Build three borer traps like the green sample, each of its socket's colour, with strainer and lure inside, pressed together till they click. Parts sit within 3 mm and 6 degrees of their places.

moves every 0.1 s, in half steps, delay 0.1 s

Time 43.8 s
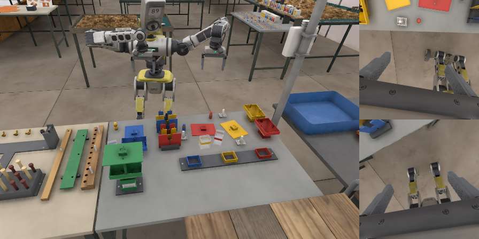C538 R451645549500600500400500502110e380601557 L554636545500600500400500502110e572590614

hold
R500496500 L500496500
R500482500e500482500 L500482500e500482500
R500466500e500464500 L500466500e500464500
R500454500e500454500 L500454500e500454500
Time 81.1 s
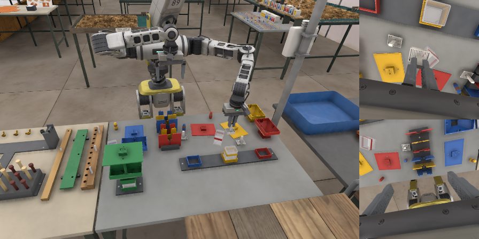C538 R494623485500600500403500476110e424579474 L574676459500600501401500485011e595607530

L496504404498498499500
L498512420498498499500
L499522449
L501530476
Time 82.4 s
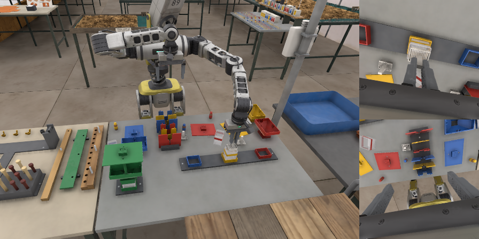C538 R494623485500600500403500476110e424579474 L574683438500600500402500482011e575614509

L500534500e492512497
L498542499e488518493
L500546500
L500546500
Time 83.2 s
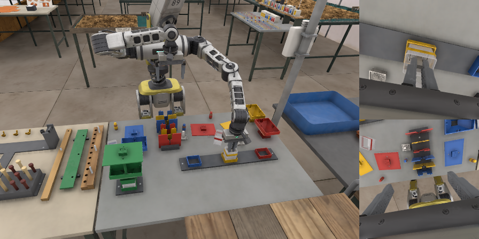C538 R494623485500600500403500476110e424579474 L574698438500600500402500482011e571622507

L501504498
hold
hold
L500500500500500500508
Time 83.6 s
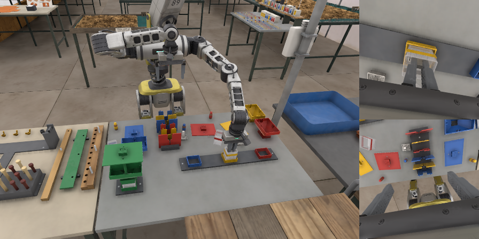C538 R494623485500600500403500476110e424579474 L574700438500600500402500482011e570623507

hold
hold
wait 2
L500498500
hold
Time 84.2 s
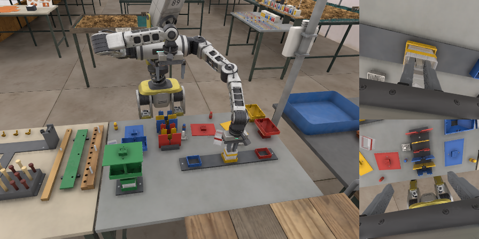C538 R494623485500600500403500476110e424579474 L574700438500600500402500482019e570623507

L500498500
L500494500
L502474501
L504454505
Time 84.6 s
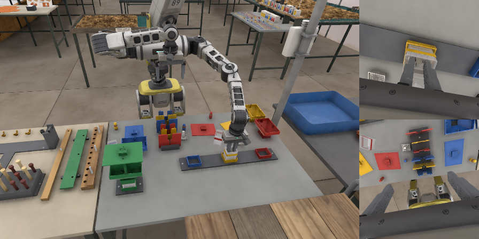C538 R494623485500600500403500476110e424579474 L574698438500600500402500482019e571623507

L511446521
L524450541
L539458563
L549466581e576466574
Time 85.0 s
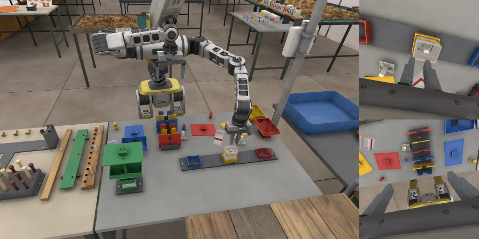C538 R494623485500600500403500476110e424579474 L577687444500600499402500482019e580616513

L551474590e572468584
L552480593
L555484593
L555482593
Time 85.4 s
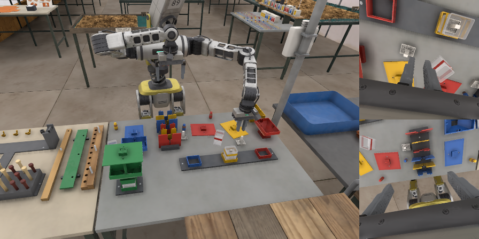C538 R494623485500600500403500476110e424579474 L589682464500600499402500482019e596609531

L555482593
L555482593
L556482591
L554482590
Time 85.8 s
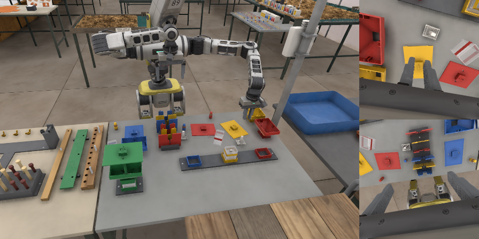C538 R494623485500600500403500476110e424579474 L601678484500600499402500482019e604608552

L555482593
L555482593
L555482593
L554484590
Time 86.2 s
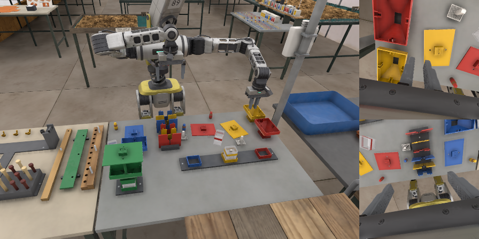C538 R494623485500600500403500476110e424579474 L613674504500600499402500482019e606609573

L552484586
L548484582
L538486565
L527492546
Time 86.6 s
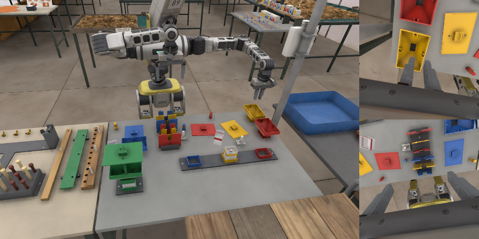C538 R494623485500600500403500476110e424579474 L624670522500600500402500482019e603611590

L514496524
hold
hold
hold
hold
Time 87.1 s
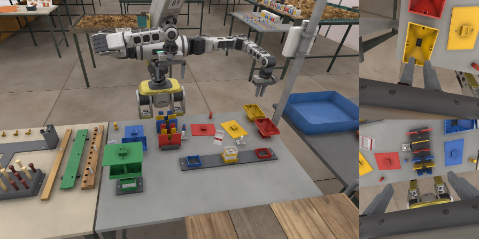C538 R494623485500600500403500476110e424579474 L627669527500600500402500482019e602611595

L500518500500502500540
L500536500500502500540
L500544500500500500540
L498544499500500500540
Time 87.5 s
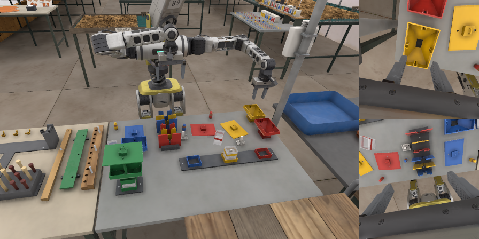C538 R494623485500600500403500476110e424579474 L627674527500600500401500483059e602611594

L498542499500500500540
L500542500500500500519
L500542500
L498542499
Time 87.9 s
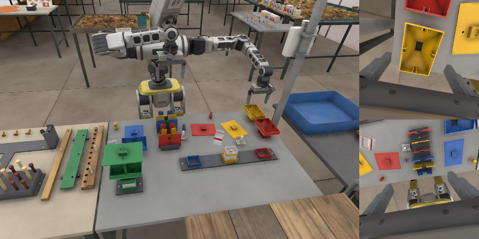C538 R494623485500600500403500476110e424579474 L627684527500600500401500483108e602611593

L498542499
L500542500
L500544500
L500544500
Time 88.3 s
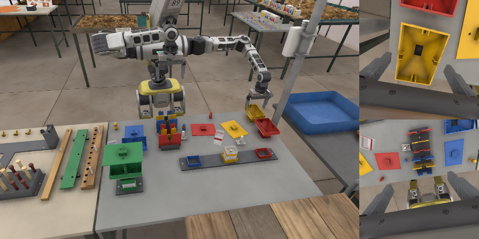C538 R494623485500600500403500476110e424579474 L626693527500600500401500483108e603611590

L500538500
L500528500
L500514500
hold
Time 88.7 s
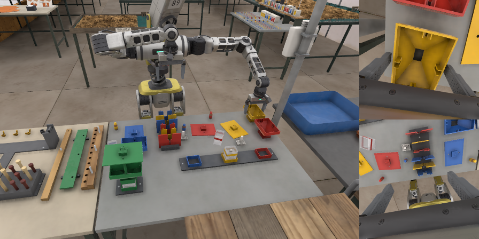C538 R494623485500600500403500476110e424579474 L626701527500600500401500483108e604611586

L500500500
hold
L500500500500500500460
L500500500500500500460
L500500500500500500460
L500500500500500500490
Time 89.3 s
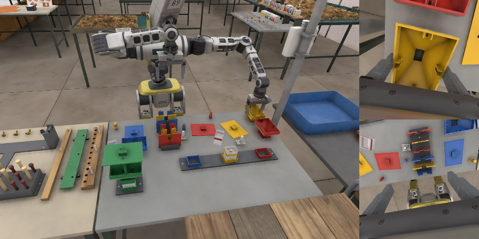C538 R494623485500600500403500476110e424579474 L626701527500600500401500483089e604611586

L500500500500500500490
L500500500500500500490
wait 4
L500476500
L498450499
L496426495499504502500
